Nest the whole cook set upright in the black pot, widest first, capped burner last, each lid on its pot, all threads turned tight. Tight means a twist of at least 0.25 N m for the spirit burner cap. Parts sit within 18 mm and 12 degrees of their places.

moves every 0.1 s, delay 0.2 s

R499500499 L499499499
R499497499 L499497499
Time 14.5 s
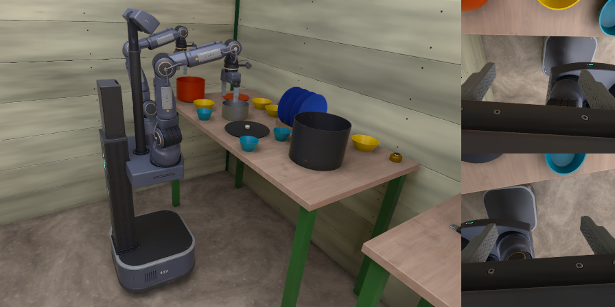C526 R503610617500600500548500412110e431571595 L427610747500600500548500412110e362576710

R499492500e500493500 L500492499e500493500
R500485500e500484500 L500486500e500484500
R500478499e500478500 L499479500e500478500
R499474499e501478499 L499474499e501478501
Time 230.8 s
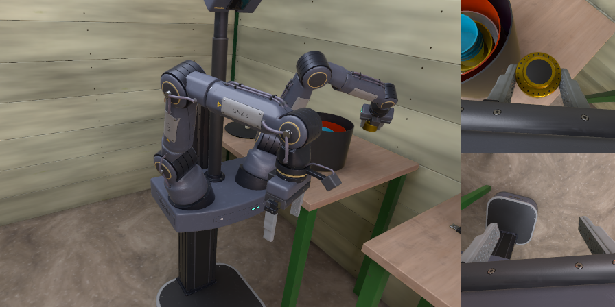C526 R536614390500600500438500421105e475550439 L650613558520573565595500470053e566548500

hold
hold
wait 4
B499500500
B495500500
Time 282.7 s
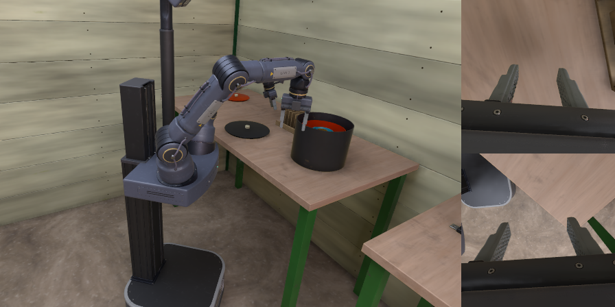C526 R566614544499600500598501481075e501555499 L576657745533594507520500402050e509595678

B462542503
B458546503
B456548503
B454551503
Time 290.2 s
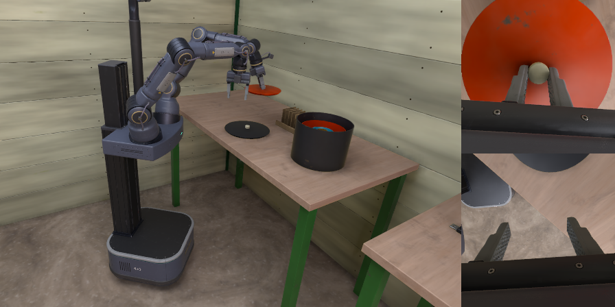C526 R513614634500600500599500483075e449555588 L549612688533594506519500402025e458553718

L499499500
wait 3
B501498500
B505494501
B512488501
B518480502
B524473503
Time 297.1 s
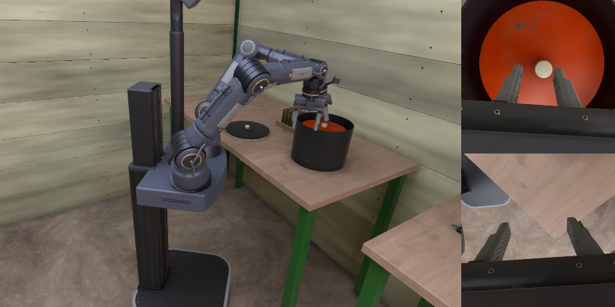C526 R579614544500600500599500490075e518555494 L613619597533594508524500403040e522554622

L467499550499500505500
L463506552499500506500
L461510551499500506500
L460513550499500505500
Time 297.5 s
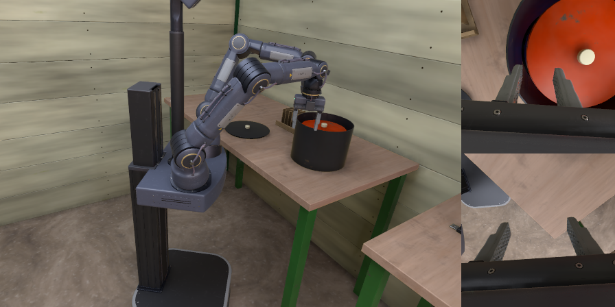C526 R579614544500600500599500490075e518555494 L602614615528596507524500403040e511550629

L459514546499500505500
L456516545499500506500
L456517542499500506500
L454519541499500506500
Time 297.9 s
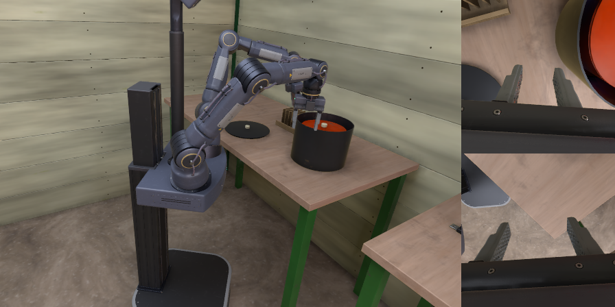C526 R579614544500600500599501490075e518555494 L585620636520598505524500403040e498547632

L453520539499500505500
L452522537499500505500
L451524534499500505500
L451525531499500506500
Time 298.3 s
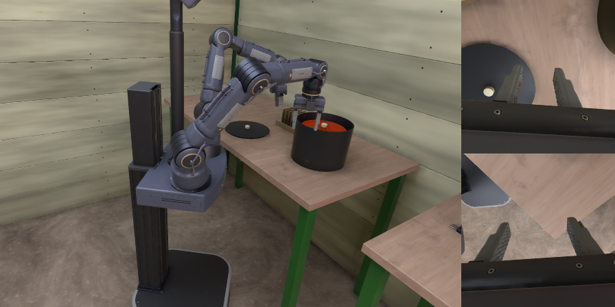C526 R579614544500600500599501490075e518555494 L567629654513599503524500403040e488545632

L451527529499500505500
L451531528499500505500
L455535524499500504500
L461538520499500504500
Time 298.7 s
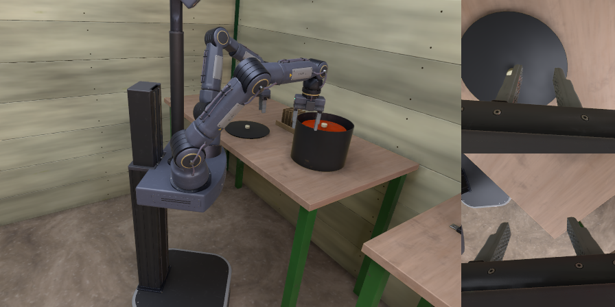C526 R579614544500600500599500490075e518555494 L547640667506600501523500403040e484545631

L470535513500500503500
L482526507
L491515503500500501500
hold
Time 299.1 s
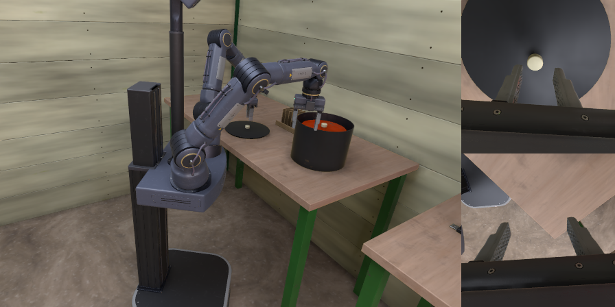C526 R579614544500600500599500490075e518555494 L533655675501600500523500403040e487546634

hold
L499499499
hold
L499501499501500500504
L499504499
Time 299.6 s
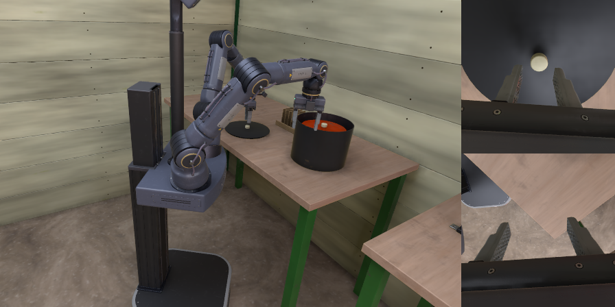C526 R579614544500600500599500490075e518555494 L531658675500600500523500403040e489547635

L499509499
L499515499
L499518499
L499518498e507507512
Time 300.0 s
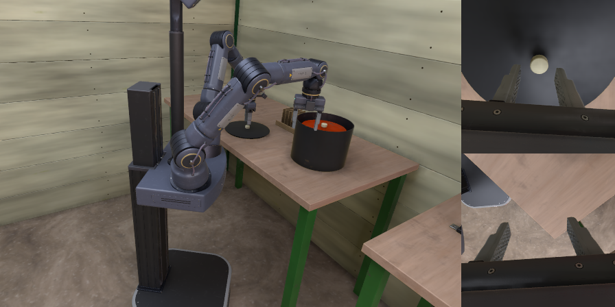C526 R579614544500600500599500490075e518555494 L531661675500600500524500403044e490548636

L499514499e505506510
L499508499
L499503499
L499500499
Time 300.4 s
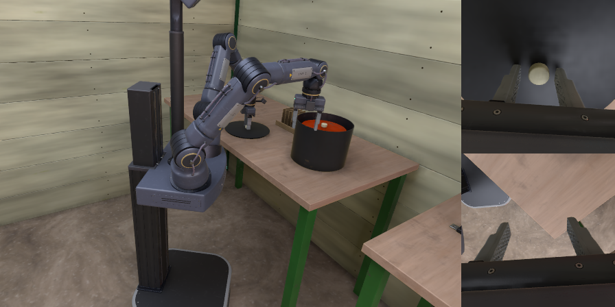C526 R579614544500600500599500490075e518555494 L531668675500600500524500403044e493550640

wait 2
L499499499500500500460
L499499499500500500460
L499499499500500500460
hold
L499499499500500500468
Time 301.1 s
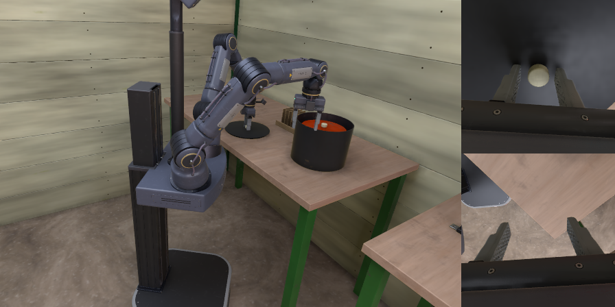C526 R579614544500600500599500490075e518555494 L531669675500600500524500403044e494550641

hold
L499497499
L499493499
L500483499
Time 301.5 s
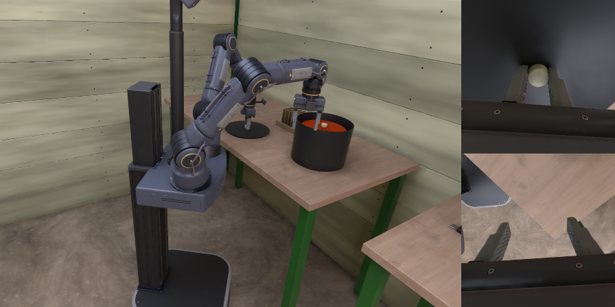C526 R579614544500600500599500490075e518555494 L531669675500600500524500403026e494550641

L502468498
L507453496
L513445493
L521442489
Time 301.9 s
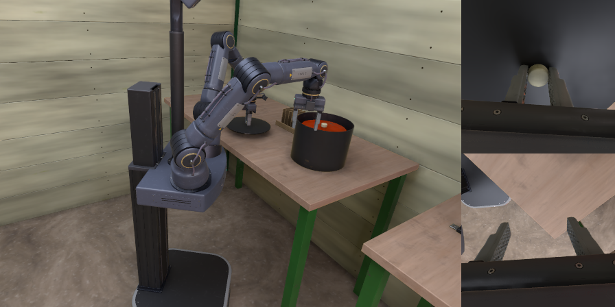C526 R579614544500600500599500490075e518555494 L532660675500600500524500403026e491548637

L529445484
L536449480
L540455476
L543461472500500499500
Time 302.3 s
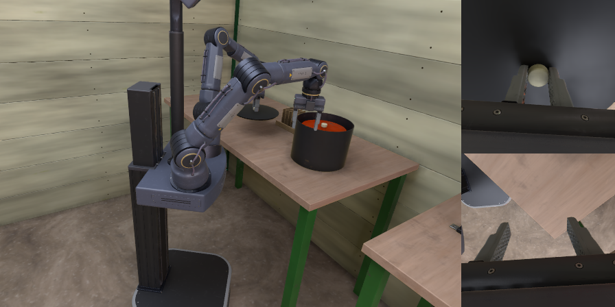C526 R579614544500600500599500490075e518555494 L542637670499600500524500403026e484544631

L546465469
L547469466
L547472464
L547475460
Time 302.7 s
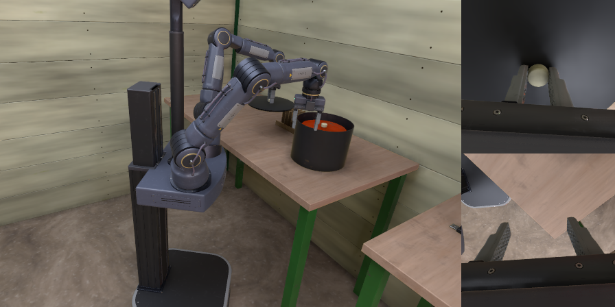C526 R579614544500600500599500490075e518555494 L561622658500600500524500403026e487545632

L546478458
L544482456
L543485454
L541487452
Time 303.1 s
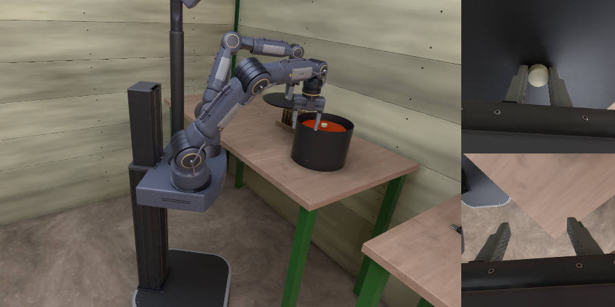C526 R579614544500600500599500490075e518555494 L581612642500600500524500403026e500549634

L540490449
L539493447
L536497447e544521478
L532502448
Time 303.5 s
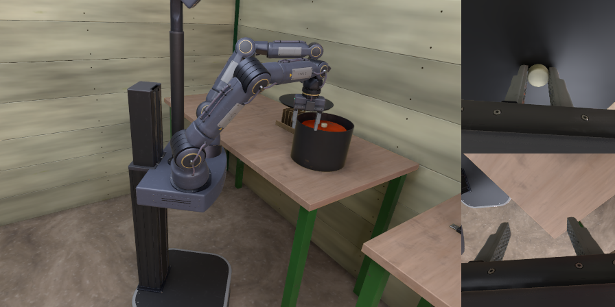C526 R579614544500600500599500490075e518555494 L598608621500600500524500403026e518554630

L529508449
L522511459
L514512473
L506508486
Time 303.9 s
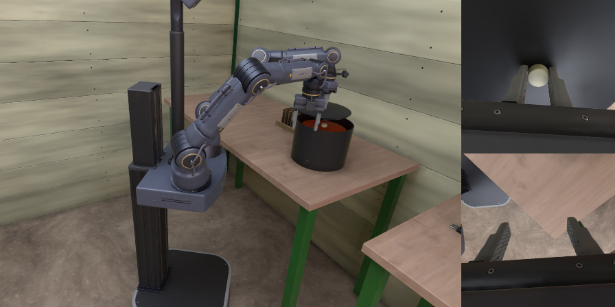C526 R579614544500600500599500490075e518555494 L612610600500600500524500403026e535563619

L501503495
hold
hold
hold
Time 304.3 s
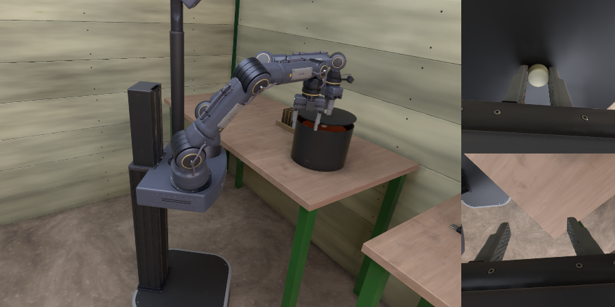C526 R579614544500600500599500490075e518555494 L615613595500600500524500403026e539566614

L498501500
L498505500
L498510500
L498513499
L497513499
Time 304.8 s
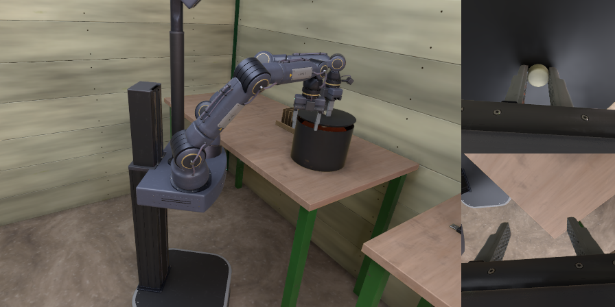C526 R579614544500600500599500490075e518555494 L615615595500600500524500403026e539566615

L497510500
L498506500
L499503500
hold
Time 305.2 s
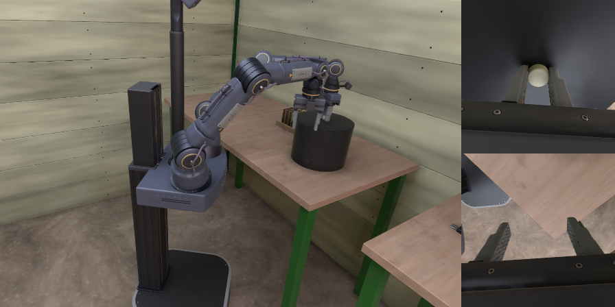C526 R579614544500600500599500490075e518555494 L614621595500600500524500403026e539566616

hold
L499501499500500500514
hold
hold
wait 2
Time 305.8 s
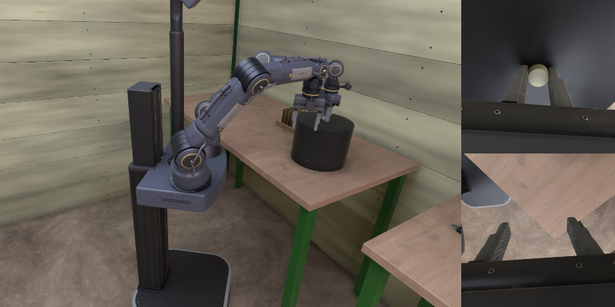C526 R579614544500600500599500490075e518555494 L614622595500600500524500403031e539566616

hold
L499498500
L499495500
L498486499
L497474499
L492464500
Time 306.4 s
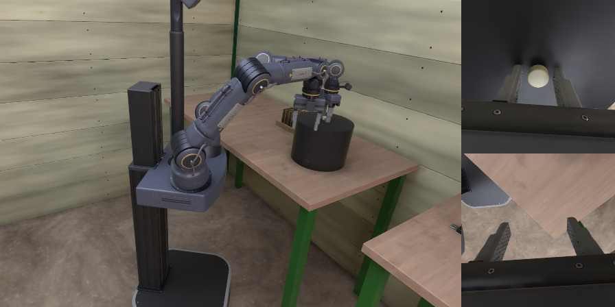C526 R579614544500600500599500490075e518555494 L614621595500600500524500403040e539566616

L483458500
L472457500
L463462500
L464470500
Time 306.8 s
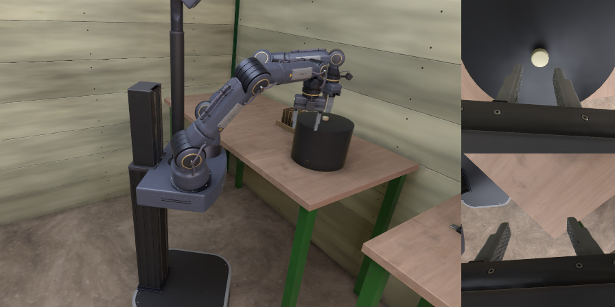C526 R579614544500600500599500490075e518555494 L611608595500600500524500403040e537563615

L473481501
L484489500
L493496499500500500500
hold
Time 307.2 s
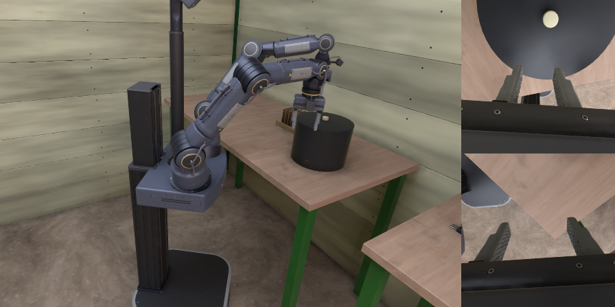C526 R579614544500600500599500490075e518555494 L598595596500600500524500403040e525555618

hold
hold
hold
L499499500
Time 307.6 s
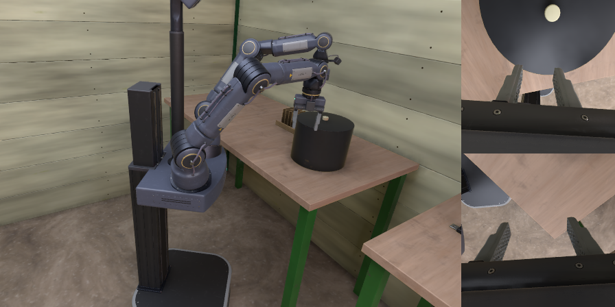C526 R579614544500600500599501490075e518555494 L597595596500600500524500403040e524554618

hold
hold
hold
hold
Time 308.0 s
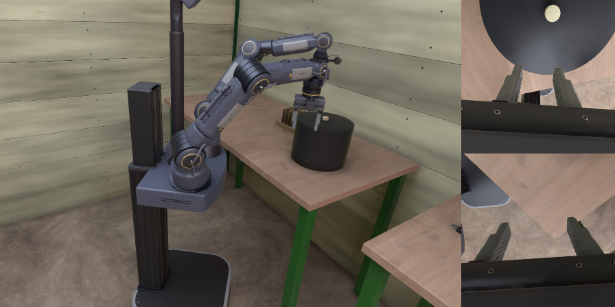C526 R579614544500600500599500490075e518555494 L597594596500600500524500403040e524554618

hold
hold
hold
hold
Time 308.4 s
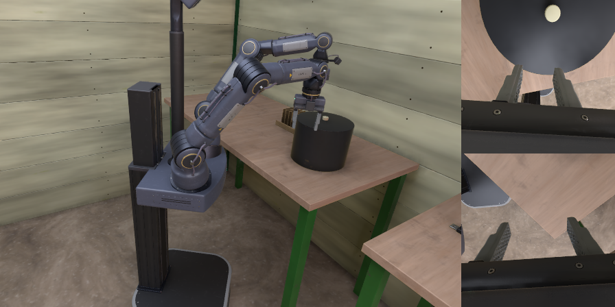C526 R579614544500600500599500490075e518555494 L597594596500600500524500403040e524554618

done
